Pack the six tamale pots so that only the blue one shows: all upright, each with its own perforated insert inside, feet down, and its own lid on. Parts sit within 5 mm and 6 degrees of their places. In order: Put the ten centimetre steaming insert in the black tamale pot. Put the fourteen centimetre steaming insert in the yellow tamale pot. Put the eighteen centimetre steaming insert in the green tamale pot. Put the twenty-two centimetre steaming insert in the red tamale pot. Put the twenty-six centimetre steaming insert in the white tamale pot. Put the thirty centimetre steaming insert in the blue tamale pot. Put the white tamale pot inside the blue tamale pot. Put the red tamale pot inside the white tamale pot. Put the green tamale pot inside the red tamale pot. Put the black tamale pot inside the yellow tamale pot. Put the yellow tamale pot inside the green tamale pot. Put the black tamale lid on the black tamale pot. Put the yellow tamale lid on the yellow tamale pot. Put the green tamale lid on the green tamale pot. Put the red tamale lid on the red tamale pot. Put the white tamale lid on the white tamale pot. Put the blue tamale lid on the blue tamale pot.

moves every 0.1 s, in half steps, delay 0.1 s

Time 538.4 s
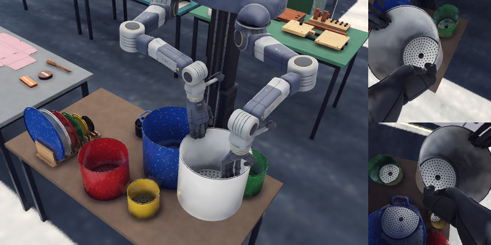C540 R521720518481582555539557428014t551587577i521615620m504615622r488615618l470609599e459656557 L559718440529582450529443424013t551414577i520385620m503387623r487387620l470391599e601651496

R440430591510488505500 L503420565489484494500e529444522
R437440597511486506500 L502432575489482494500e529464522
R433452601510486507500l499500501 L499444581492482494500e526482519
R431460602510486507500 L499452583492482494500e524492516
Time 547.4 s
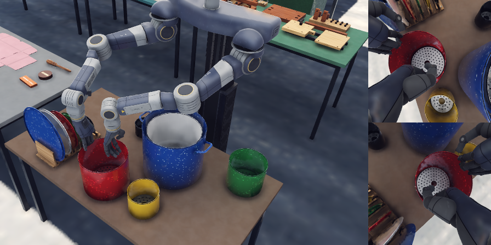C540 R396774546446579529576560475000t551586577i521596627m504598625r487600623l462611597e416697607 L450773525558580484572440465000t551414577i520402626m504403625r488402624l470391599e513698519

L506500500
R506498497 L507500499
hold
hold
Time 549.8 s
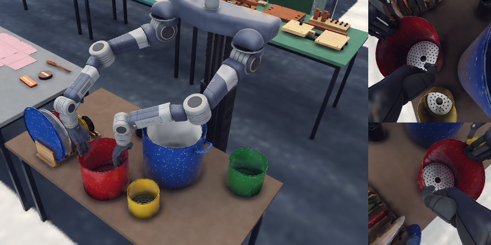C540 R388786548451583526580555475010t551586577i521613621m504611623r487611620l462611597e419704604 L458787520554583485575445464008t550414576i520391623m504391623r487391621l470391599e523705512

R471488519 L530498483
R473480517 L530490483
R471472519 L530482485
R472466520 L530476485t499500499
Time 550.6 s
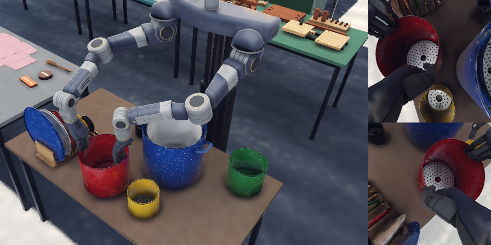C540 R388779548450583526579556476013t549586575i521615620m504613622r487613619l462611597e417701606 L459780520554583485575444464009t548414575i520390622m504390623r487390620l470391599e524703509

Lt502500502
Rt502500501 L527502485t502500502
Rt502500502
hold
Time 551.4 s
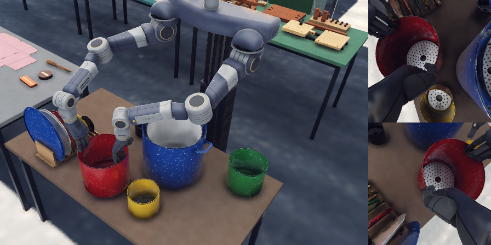C540 R388779548450583526579556476013t551586577i521615620m504613622r487613619l462611597e417701606 L459779520555582485574444464009t551414577i520390622m504390623r487390620l470391599e524702509

R471422519 L529428487e501460483
R472406520 L529412487e502450482
R473392517 L527398485e503448483
R473384517 L529392487e503448486
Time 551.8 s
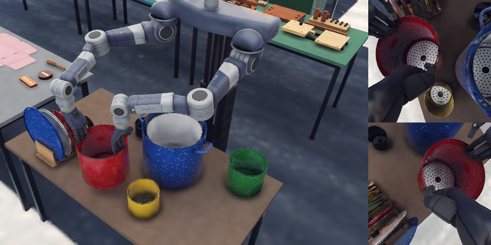C540 R388762548451583526580555476013t551587577i521615620m504613622r487613619l462611597e415693609 L459762520555582484574444464009t550414577i520390622m504390623r487390620l470391599e526694506

R473382517 L529390487e499444490
R474382519 L529388487e497442494
R481384521 L533390488e503446494
R491388525504508513500 L541394491e506448495
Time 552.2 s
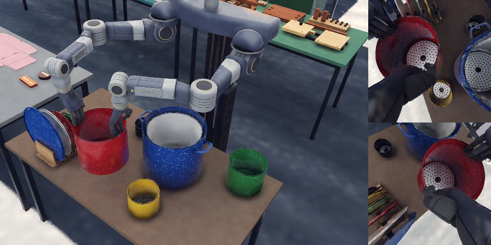C540 R388738548451583525580555476013t551587577i521615620m504614622r487614619l462611597e413681611 L459738520554582484575444464009t550414577i520389622m504390623r487390620l470391599e526683503

R510398534 L557404496495500489500e522452488
R530410543505510511500 L575414501495504489500e533454483
R546422550505512511500 L590426506496504490500
R560434556507514510500e501464542 L603438508496504490500
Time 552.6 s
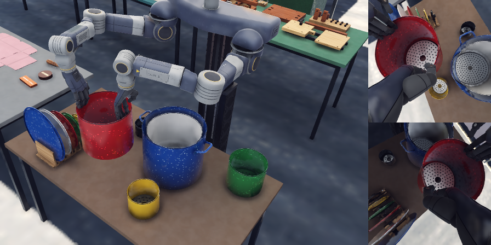C540 R397718552451583526579555474013t551587577i521615620m504614622r487614619l462611597e413670616 L467718522554582482574444462010t550414577i520389622m504389623r487390620l470391599e531672501

R569446559507514510500e500476541 L610450509496506490500e563464474
R574458562507514510500e499500537 L611462511495506489500e567456478
R577470562507516510500e497510532 L613474512495506489500e570466481
R580478562507516510500e499508525 L614482514495508489500e570482481
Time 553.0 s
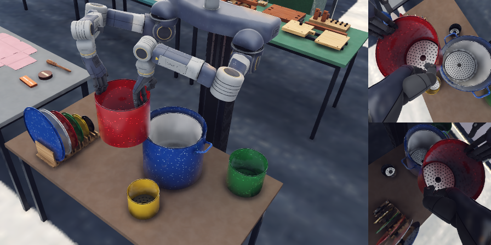C540 R416707562452583529577556469013t551587577i521616620m504614622r487614619l462611597e412667624 L485708527552583479572444458010t551414577i520389622m504389623r487389620l470391599e544665495

R583484562507516510500 L617488514495508489500e567492484
R586492562507514510500e500506514 L617494514495506489500e573496484
R586498562507514510500l499500500 L616502512496506490500e570500490
R586506562507514510500 L616510512495508489500e575494493
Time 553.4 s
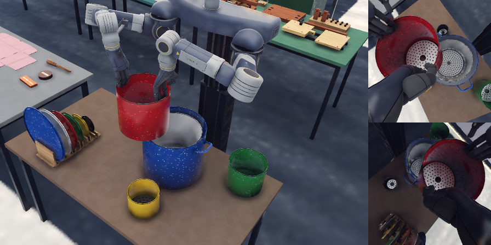C540 R438705572454582533574556464014t551586577i521616620m504615622r487615619l462611597e412669628 L505705532551583476569444453010t551414577i520389622m504389623r487389620l470391599e558663492

R584516561508514509500 L614518514495508489500e577494497
R581526561508514509500 L611526514493506490500e574504500
R576538558507512510500 L604540512493506490500e568518499
R565548552507510510500l499500500 L593552509493506490500e564512504
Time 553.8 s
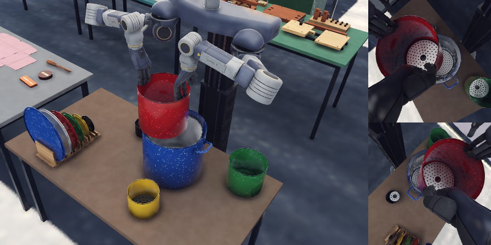C540 R460709582456582537571556458014t551586577i521616620m504615622r487615619l462612597e412668627 L523710538549583473566445449010t550414577i520388622m504389623r487388620l470391599e573663491

R542560542508508509500e502494487 L572562504495504489500e550514500
R520572533507506507500e500506494 L554572499e533524500
R501590527e497526497 L536590494493500490500e519536496
R488604522e496542498 L524604491e507550496
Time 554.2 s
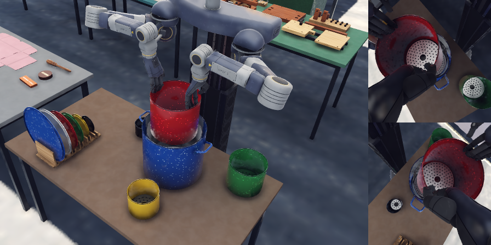C540 R472723586458582539570556456014t551587577i521616620m504615622r487615619l461612596e412669623 L533724540549583472564444447010t550414577i520389622m504389623r487388620l470391599e583669491

R482612519l499500500e496562501 L520610489e502566496
R484614518505502509500 L522612488
R485614519 L523614489
R485612519 L523614489
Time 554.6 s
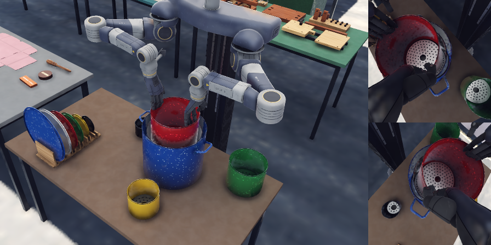C540 R472747586458582539570556456014t551587577i521616620m504615622r487615619l461612596e412682621 L533747540549582472563444447010t550414577i520389622m504389623r487388620l470391599e582682490

R484608518 L522608488e497544506
R482600516l499500500 L520598487
R482582516 L520582487
R482560516 L520562487
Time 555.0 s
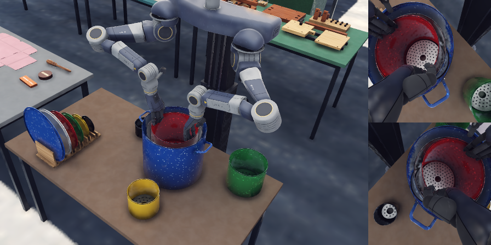C540 R472769587458582539570557456014t551587577i521616620m504615622r487615619l461612596e413694621 L533769541549582472563444447010t550414577i520389622m504389623r487389620l470391599e581694491

R482534516 L520534487
hold
L520504484
L520502484493500493500
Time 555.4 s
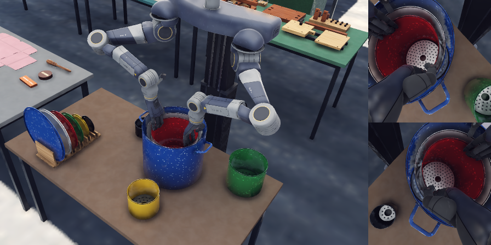C540 R472774587458582539570556456013t551587577i521616620m504614622r487615619l460612596e414699621 L534775541549582472563444447010t551414577i520389622m504389623r487389620l470391599e581698492

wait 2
L519504485
R481502515
R478506515 L516508485
R475512515 L513512488492498491500
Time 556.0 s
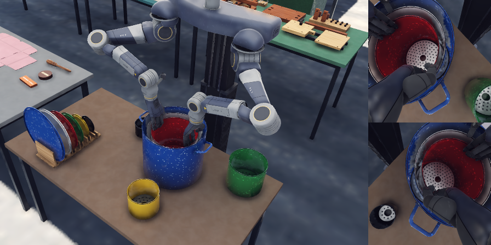C540 R472774587458582539570556456014t551586577i521616620m504614622r487615619l460612596e414699621 L534775541548583471563444446010t551414577i520389622m504389623r487389620l470391599e581698492

R477516516 L515516486
R478516515 L516516485
R480516516 L519516485
R481516515 L519516485
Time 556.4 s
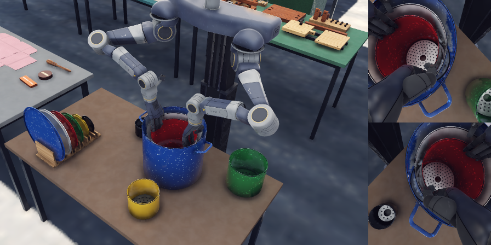C540 R471777587458582539570556455013t551587577i521615620m504614622r487614619l460612596e414699622 L532778541549582471563444447010t550414577i520389622m504389623r487389620l470391599e580700492

L520512484r500513503
R481508515507502510500 Lr500513503
L522510482
hold
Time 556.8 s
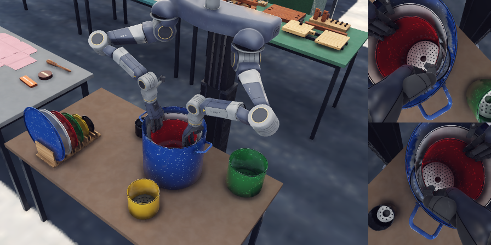C540 R471778587459583538570556455011t551587577i521614621m504612622r487613619l460612596e414700622 L532779542548583472564445446008t550414577i520391623m504392624r487391621l470391599e580701493

R484506512507502510500i500487505 L516508485492500491500m500511502r500513503
R513500491504500507500 L490502507495500494500
R541492470501500501500e513520438 L466492529499500499500m500511502
R538468473r500492502 L469468526i500507502
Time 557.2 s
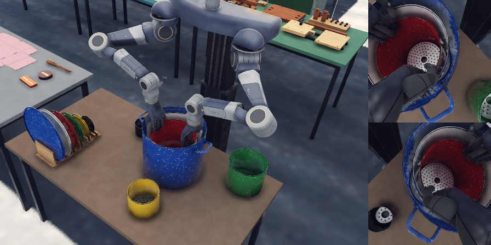C540 R474778585458583538570556455002t551587577i521605625m504603625r487603622l460612596e415702620 L530779543548583471564445446000t550414577i520400626m504400625r487401623l470391599e579702493

R519444491i500497501m500497500 L487444512e475478491
R506422500 L500422506m500501500e491462487
R503410503r500499500 L503410503500500500500e499460490
R503420503 L503422503e499462490
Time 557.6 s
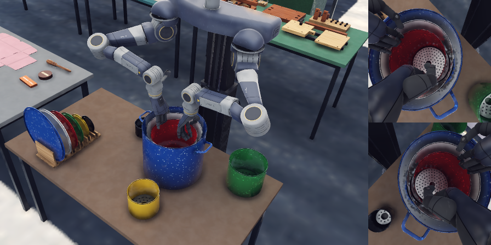C540 R478765582459583538570556455000t551587577i521600626m504598625r487599623l460612596e415699613 L527765546547583472564445446000t550414577i520405627m504404626r487404624l470392599e573699492

R503442503 L501442501
R501468501 L500468500
hold
R501498501500500500500
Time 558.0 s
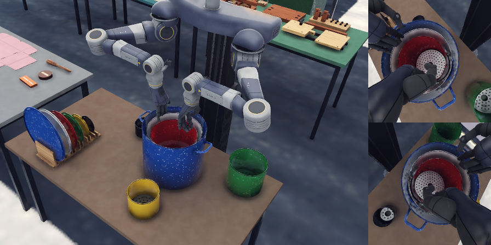C540 R478754582458583538570556455000t551586577i521600626m504597625r487599623l460611597e414693612 L527755546547584472564445446000t551414577i520405627m504404626r487404624l470391599e573693490

R501500501 L503500503
hold
Lt506505507i501497499r500502500
Lt513528528i502494498m501497500r500519498l501508505
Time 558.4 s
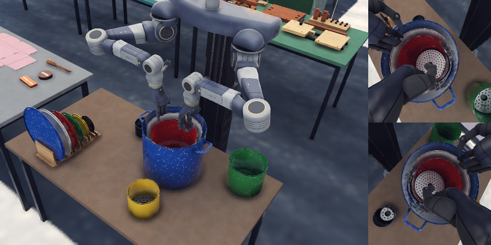C540 R478754582458583538570556455000t551586577i521600626m504597625r487599623l460611597e414693612 L527755546548583472564445446000t551414577i520405627m504404626r487404624l470391599e572693490

Lt496565546i503490498m501493500r501542483l504537508
Lt466585539i503489497m502491500r502549458l508564489
Lt458566519r502533447l508558459
Lt465538501r501511464l501531456
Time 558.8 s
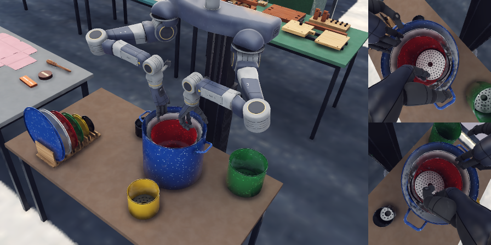C540 R478754582458583538570556455000t551586577i521600626m504597625r487599623l460611597e414693612 L527755546548583472564445446076t540487626i523396625m506396626r489456593l475444600e572693490

Lt485517496r501501484l504505472
Lt493508498l504499493
Lt497496500i498494497m498492498r500502495l503502496
Lt497488502m498492499r500501494l501500494
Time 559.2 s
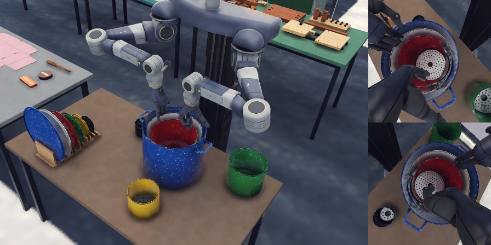C540 R478754582458583538570556455000t551586577i521600626m504597625r487599623l460611597e414693612 L527755546548583472564445446096t516511623i523395624m506394626r490460567l479462562e572693490

Lt498471503r500501494l500500494
Lt498469502i500499500r500501495l500500495
Lt501466497i500502501
Lt504467493i500501501
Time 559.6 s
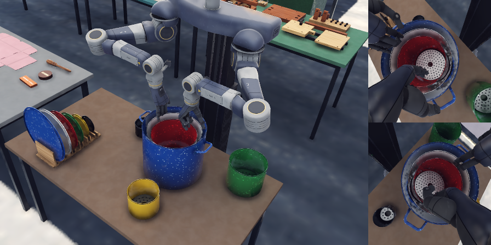C540 R478754582458583538570556455000t551587577i521600626m504597625r487599623l460611597e414693612 L527755546548583472564445446078t513481627i522389622m504386625r490462560l479462555e572693490

Lt506468490i500499500
Lt506471485
Lt505474484
Lt505479484
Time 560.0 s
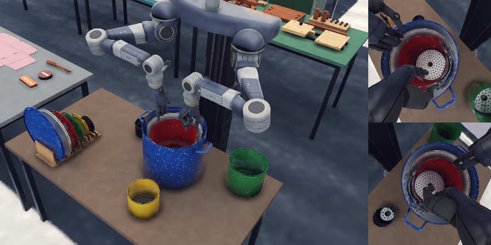C540 R478754582458583538570556455000t551587577i521600626m504597625r487599623l460611597e414693612 L527755546548583472564445446038t520441613i522390622m504386625r490462559l479463554e572693490

hold
hold
hold
hold
